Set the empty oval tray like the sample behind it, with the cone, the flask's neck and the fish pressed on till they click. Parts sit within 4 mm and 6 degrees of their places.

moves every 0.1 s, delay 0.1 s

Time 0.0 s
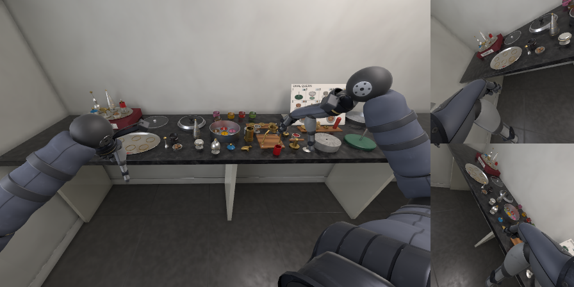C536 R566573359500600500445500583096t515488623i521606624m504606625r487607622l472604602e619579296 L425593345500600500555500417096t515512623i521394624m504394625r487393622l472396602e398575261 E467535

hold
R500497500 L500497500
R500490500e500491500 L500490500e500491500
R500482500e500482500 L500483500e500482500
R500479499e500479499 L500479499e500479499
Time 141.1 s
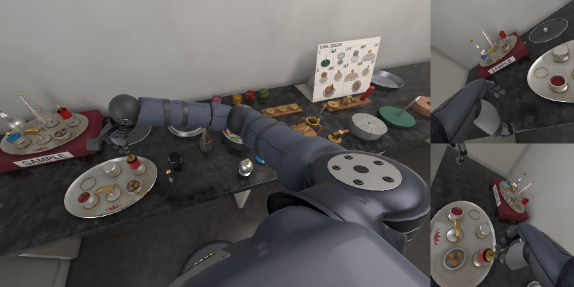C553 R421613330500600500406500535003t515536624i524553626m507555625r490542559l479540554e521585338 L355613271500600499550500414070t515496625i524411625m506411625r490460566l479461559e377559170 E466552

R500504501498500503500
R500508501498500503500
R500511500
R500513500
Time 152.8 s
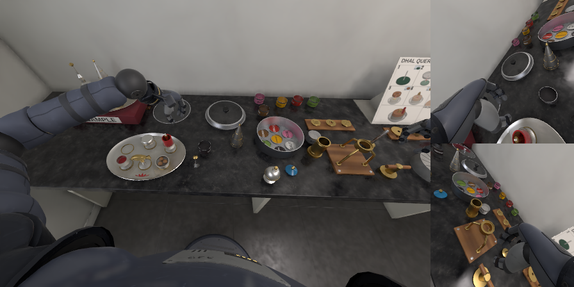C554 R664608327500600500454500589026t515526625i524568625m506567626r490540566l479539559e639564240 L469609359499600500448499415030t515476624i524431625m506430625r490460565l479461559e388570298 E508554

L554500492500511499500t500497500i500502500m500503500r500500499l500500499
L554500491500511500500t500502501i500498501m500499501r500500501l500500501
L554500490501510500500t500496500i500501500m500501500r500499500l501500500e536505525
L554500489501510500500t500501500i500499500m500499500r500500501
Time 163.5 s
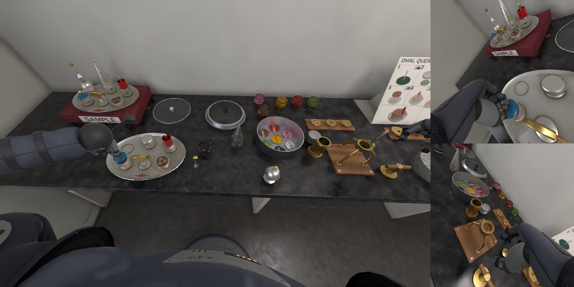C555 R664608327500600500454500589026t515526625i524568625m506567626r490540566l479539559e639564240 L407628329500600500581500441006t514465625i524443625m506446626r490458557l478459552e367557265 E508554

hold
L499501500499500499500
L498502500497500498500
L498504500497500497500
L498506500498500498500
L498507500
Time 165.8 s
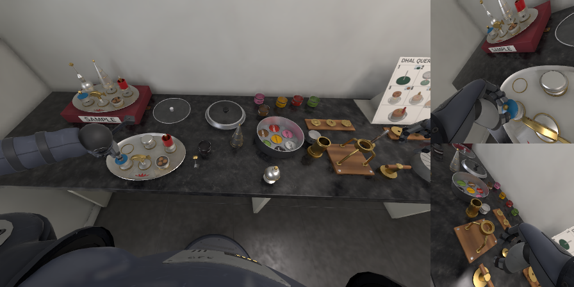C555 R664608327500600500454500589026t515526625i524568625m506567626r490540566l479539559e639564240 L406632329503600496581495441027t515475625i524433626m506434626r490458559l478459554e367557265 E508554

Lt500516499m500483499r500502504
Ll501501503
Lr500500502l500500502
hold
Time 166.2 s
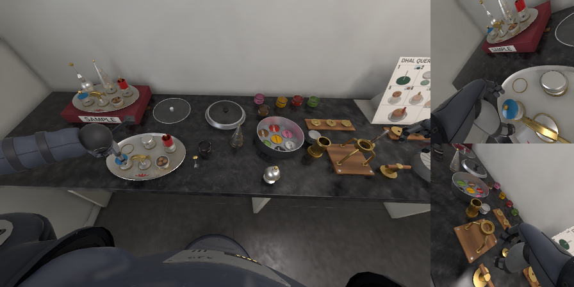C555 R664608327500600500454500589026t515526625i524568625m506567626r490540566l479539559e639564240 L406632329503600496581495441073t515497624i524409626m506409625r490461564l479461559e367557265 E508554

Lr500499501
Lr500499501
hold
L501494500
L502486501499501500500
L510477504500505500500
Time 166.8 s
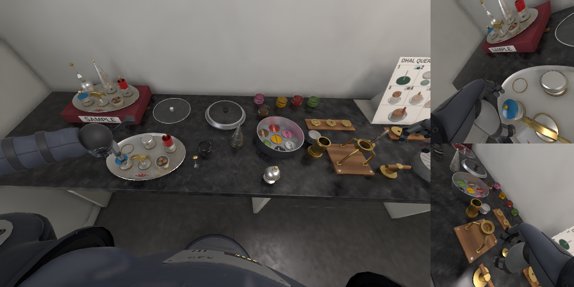C555 R664608327500600500454500589026t515526625i524568625m506567626r490540566l479539559e639564240 L407631329503600496581495441073t515497624i524409626m506409625r490460566l478461560e367557265 E508554

L523471509500510500500
L534470512500514500500
L541472513500516500500
L545477513501517500500e513507530
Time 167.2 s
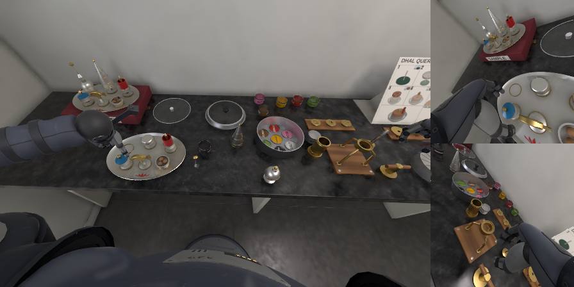C554 R664607328500600500454500589026t515526625i524568625m506567626r490540566l479539559e639564240 L415620332503600496572495431073t515497624i524409626m506409625r490460566l478461560e369558269 E508554

L548484513501517500500e517508535
L550491512500517500500e519509537
L551497511500517500500
L552499510501517500500
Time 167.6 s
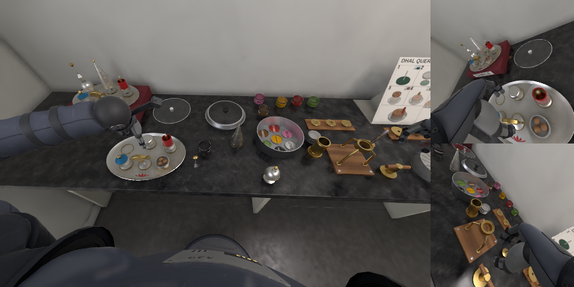C554 R664608327500600500454500589026t515526625i524568625m506567626r490540566l479539559e639564240 L436612338501600496553496415073t515497624i524409626m506409625r490460566l478461560e375561283 E508554

L552500508501517500500
L552500505501518499500
L553500503500518499500e529507529
L553500501500518500500e532505529
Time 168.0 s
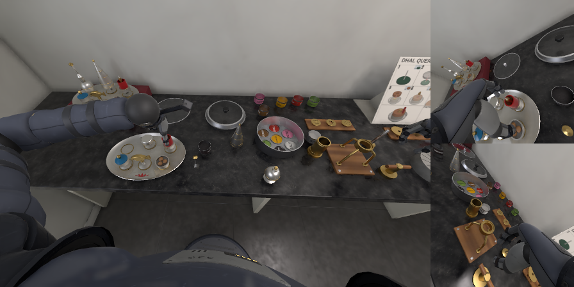C555 R664608327500600500454500589026t515526625i524568625m506567626r490540566l479539559e639564239 L458612342500600496529496404073t515497624i524409626m506409625r490460566l478461560e387567298 E508554

L553500500501518500500e534504527
L552500498501517499500
L552500495501517499500
L552500492501518500500
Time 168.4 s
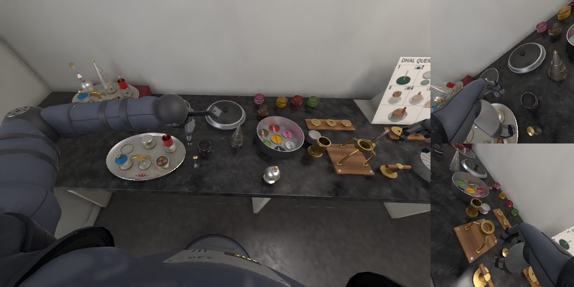C555 R664608327500600500454500589026t515526625i524568625m506567626r490540566l479539559e639564239 L481612342499600497503497400073t515497624i524409626m506409625r490460566l478461560e401569310 E508554

L552500490501518500500e536502518
L551500488500518499500e535501515
L550500487500518499500e535502513
L550500485501517499500e536501512
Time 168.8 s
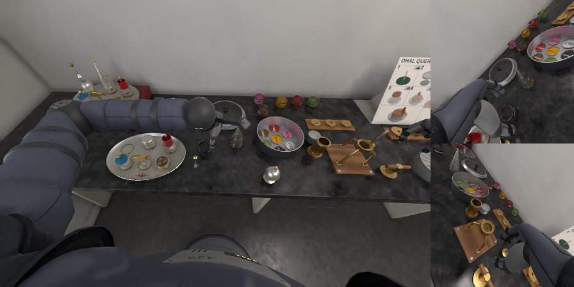C554 R664608327500600500454500589026t515526625i524568625m506567626r490540566l479539559e639564240 L506612338499600498473497404073t515497624i524409626m506409625r490460566l478461560e421571319 E508554

L549500482501517499500
L549500480500517499500
L548500479500517499500
L547501478501517499500
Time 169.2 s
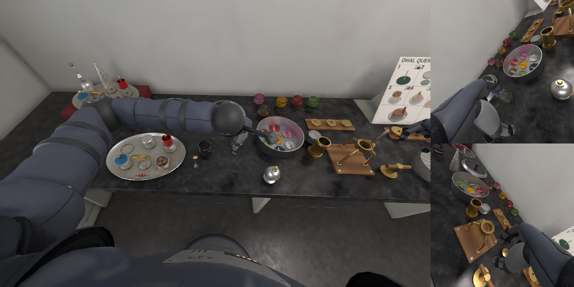C555 R664607327500600500454500589026t515526625i524568625m506567626r490540566l479539559e639564240 L528612330499600499449498414073t515497624i524409626m506409625r490460566l478461560e438571323 E508554

L546503476501517499500e538501501
L544507476500516499500e536502499
L540512478500515499500e532505497
L531515482500512500500
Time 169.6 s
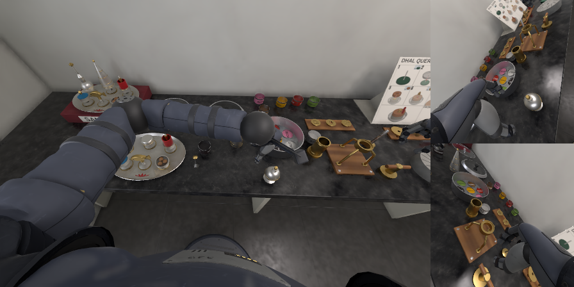C554 R664608327500600500454500589026t515526625i524568625m506567626r490540566l479539559e639564240 L548615321499600500430499429073t515497624i524409626m506409625r490460566l478461560e453573323 E508554

L519513488500508499500
L509509494500504499500
L503505497500502499500
L501502499
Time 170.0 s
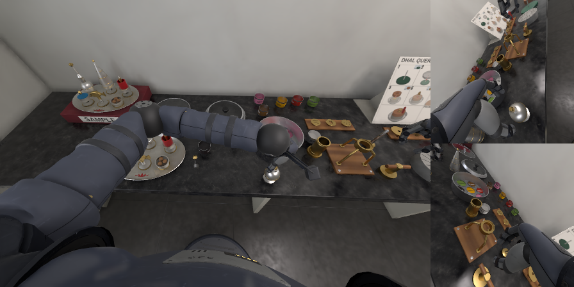C555 R664608327500600500454500589026t515526625i524568625m506567626r490540566l479539559e639564240 L555619316499600500423499437073t515497624i524409626m506409625r490460566l478461560e457575322 E508554

hold
hold
hold
hold
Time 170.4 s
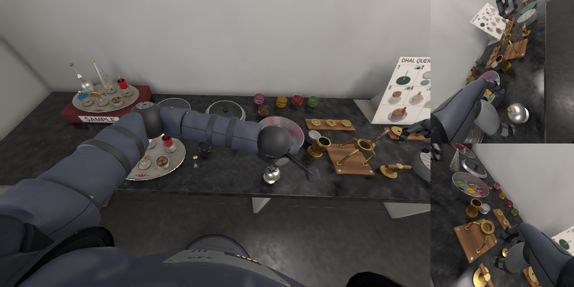C554 R664608327500600500454500589026t515526625i524568625m506567626r490540566l479539559e639564240 L556620316500600500422500437073t515497624i524409626m506409625r490460566l478461560e458575321 E508554

hold
hold
Le500508497
Le501524491
Le502535486
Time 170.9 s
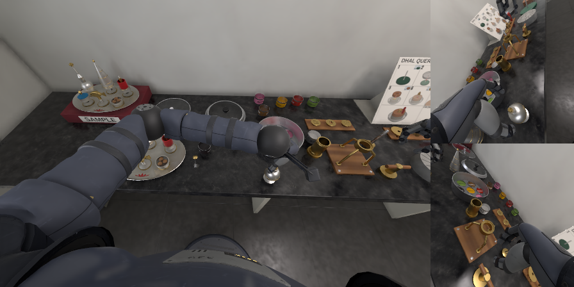C555 R664608327500600500454500589026t515526625i524568625m506567626r490540566l479539559e639564240 L556620316500600500422500437073t515497624i524409626m506409625r490460566l478461560e458577321 E508554

Le504538482
Le506537480
Le508536477
Le509534475
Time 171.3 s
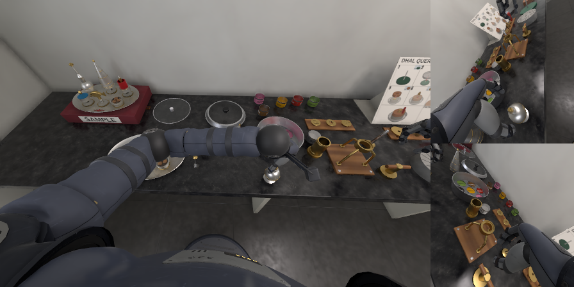C555 R664608327500600500454500589026t515526625i524568625m506567626r490540566l479539559e639564240 L556620316500600499422500437073t515497624i524409626m506409625r490460566l478461560e460596311 E508554

Le511531474
L500500500e511527475
Le508516484
hold
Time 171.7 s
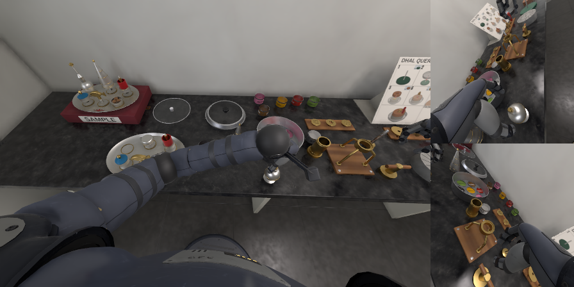C554 R664608327500600500454500589026t515526625i524568625m506567626r490540566l479539559e639564240 L556620316500600499422500437073t515497624i524409626m506409625r490460566l478461560e463605303 E508554

hold
L499507501e494497504
L498515501501501500500e489495507
L498522501e489500503
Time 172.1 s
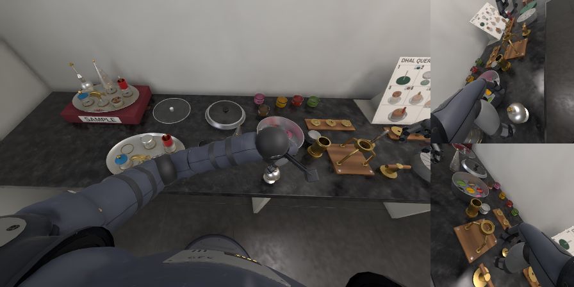C554 R664608327500600500454500589026t515526625i524568625m506567626r490540566l479539559e639564240 L556622316500600500422500437073t515497624i524409626m506409625r490460566l478461560e463606302 E508554

L499526501500500500500
L499528500
L500526500
L500520499
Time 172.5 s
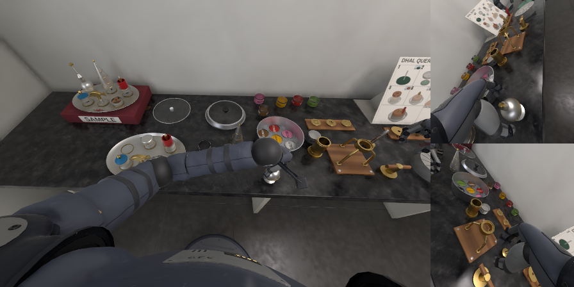C555 R664608327500600500454500589026t515526625i524568625m506567626r490540566l479539559e639564240 L555633316500600500422500438073t515497624i524409626m506409625r490460566l478461560e459608302 E508554

L500513500
L499506500
hold
hold
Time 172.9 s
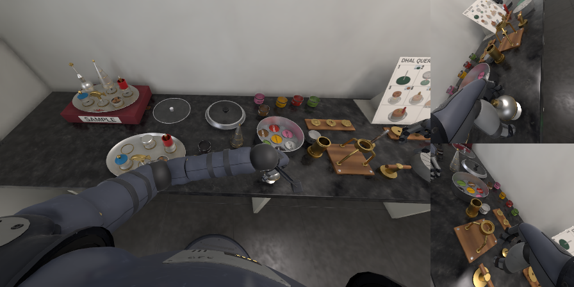C555 R664608327500600500454500589026t515526625i524568625m506567626r490540566l479539559e639564240 L555638316500600500422500438073t515497624i524409626m506409625r490460566l478461560e458610300 E508554

L500500500t500494500i500503499m500504500
Lt500493500i500504499m500505500
Lt500493500i500505500m500505500
Lt500494500i500506500m500505500
Lt500495500i500506500m500505500
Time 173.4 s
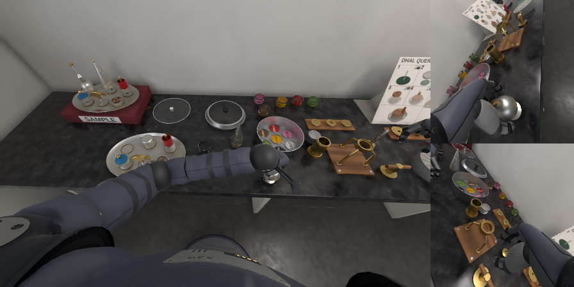C555 R664608327500600500454500589026t515526625i524568625m506567626r490540566l479539559e639564240 L555638316500600500422500438063t515491624i524413625m506414625r490460566l478461560e458610300 E508554

Lt500496500i500505500m500505500
Lt500496500i500505500m500505500
Lt500496500i500505500m500505500
Lt500501500i500500501m500505500
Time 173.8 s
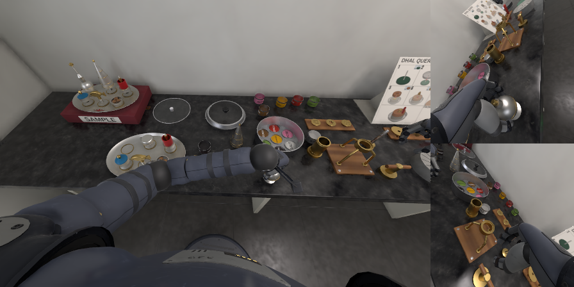C554 R664608327500600500454500589026t515526625i524568625m506567626r490540566l479539559e639564240 L555638316500600500422500438051t515486624i524421625m506421625r490460566l478461560e458610300 E508554

Lt501497500i499501500m500501500
Lt501491500i499503500m500501500r500500498l500500498
Lt501486499i499505499m500503499r500500497l501500497
L500498500t500488499m500504499r500500497
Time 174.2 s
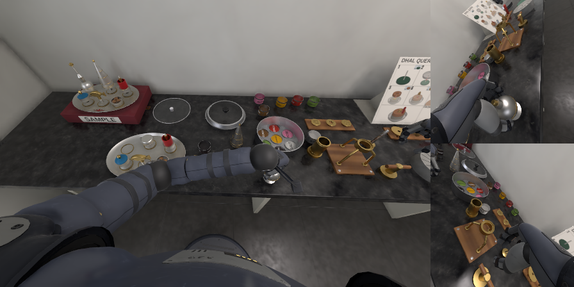C554 R664608327500600500454500589026t515526625i524568625m506567626r490540566l479539559e639564240 L555638316500600500422500438050t515486624i524421625m506421625r490460565l478461558e458610300 E508554

L499490501t500488498i500507499m500507498r500500497l501499497
L498478502r500500497
L493465507r500500497l500500498
L487457511m500506499r500500497l500500498
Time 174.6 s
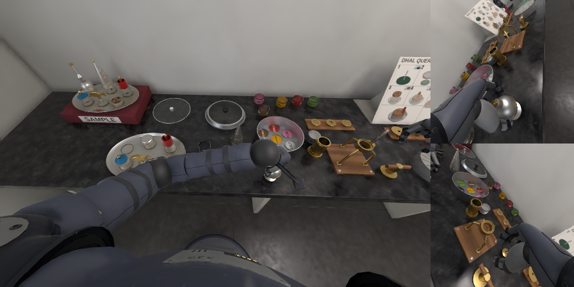C555 R664608327500600500454500589026t515526625i524568625m506567626r490540566l479539559e639564239 L555632317500600500422500438049t515485624i524421625m506422625r490460561l479460555e458609301 E508554

L483452515e495479519
L481452517r500499498l500499498e494477520
L477456520500501500500
L472462523
